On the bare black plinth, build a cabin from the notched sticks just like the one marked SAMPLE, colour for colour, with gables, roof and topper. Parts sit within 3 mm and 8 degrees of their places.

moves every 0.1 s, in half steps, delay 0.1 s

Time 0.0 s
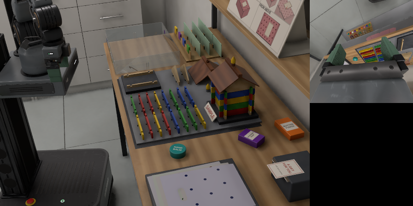C532 R407663556499600500503500600094e370578624

hold
B495500494
B484500479
B472501461
R494498499 B464502450
B465502452
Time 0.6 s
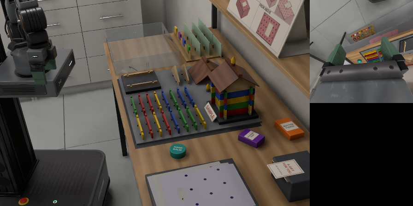C532 R388663551499600500513500599094e358578623

B473501465
B487500483
R504502500 B503500487
B518500476
B529499458
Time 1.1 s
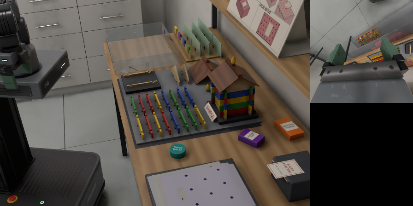C532 R376663548500600500522500598094e353578621

B532499450
B528499455
B518500472
B508500493
B505500513
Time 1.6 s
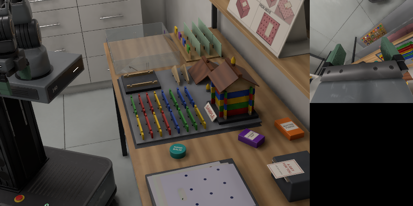C532 R375663539500600501534500594094e362578616

B508500529
R504500500 B513501543
R504500500 B517501555
B520501563
R502500501 B523501569
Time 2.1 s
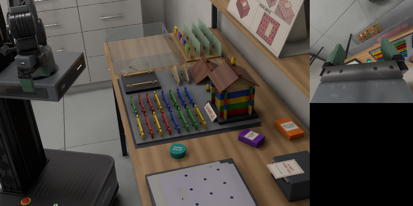C532 R398663544500600501518500598094e372578617

B524502573
B524502574
B523502571
B522501564
B519501555
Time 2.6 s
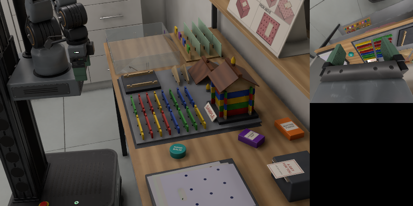C532 R433663559499600500492500600094e388578622

B515501546
B510501533
B506500518
R498500499
R499500497
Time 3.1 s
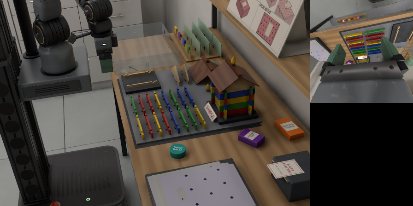C532 R446663567499600500481500598094e395578625

hold
R500500500
hold
hold
hold
R504498502500496500460
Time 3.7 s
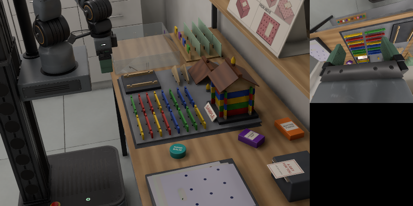C532 R445663567499600500481500598094e394578625

R508498506500488500460
R521502516500470500460
R533510527500454500460
R545532535500440500460
R551554540500430500460
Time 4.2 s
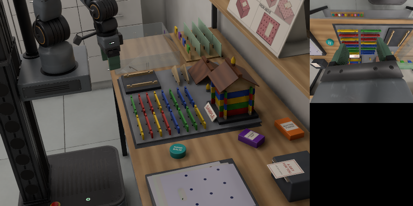C532 R452666572499600500451500587065e397579625

R553572541500428500460
R554582540501428498466
R554586540501426498500
R553588541500426500500
R553588541498426499500
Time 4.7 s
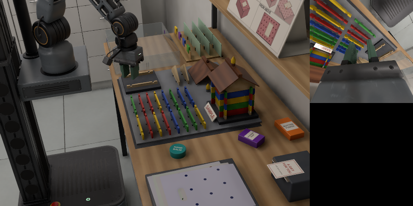C532 R467688583499600500407499536022e412584619

R553586541499428497500
R547578536501436498500
R541566530501446498500
R526542518501464498500
R515522510501480498500
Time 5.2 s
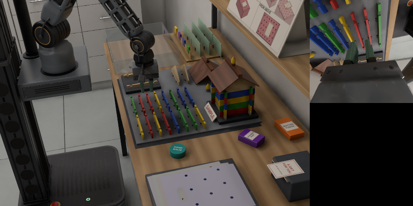C532 R478706592499600500401499483022e427593616

R504512505
R502508501
R500506500
hold
hold
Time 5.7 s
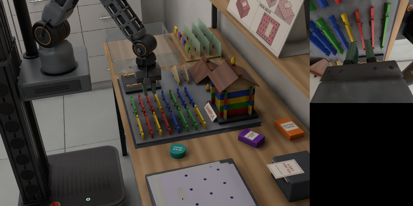C532 R478708592500600501402500480022e428594616

R500500500
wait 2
R498512499
R497526496
R497538496
R498544499
R498540499
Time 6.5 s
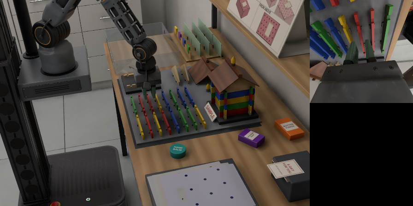C532 R478714592500600501402500480022e432598614

R500534500498500499478
R500522500
R500510500
hold
R500500500
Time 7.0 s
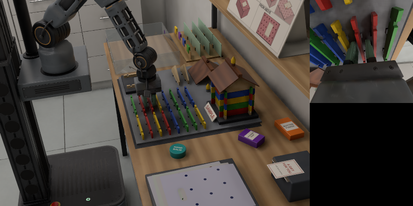C532 R478721592500600500402500480018e435600612

hold
hold
hold
hold
R500492500
R500480500
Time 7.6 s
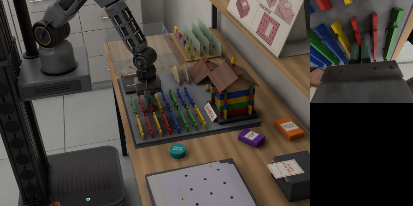C532 R478720592500600500402500480005e435600613

R500460504
R501448512
R499458536
R500476565
R500492595
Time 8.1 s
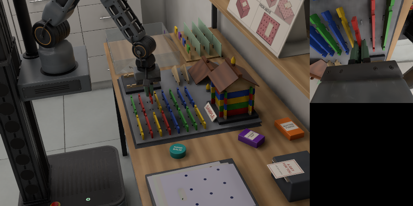C532 R478710599500600500402500480005e429593619

R501498614
R500500624
R500500624
R500500615
R502500596
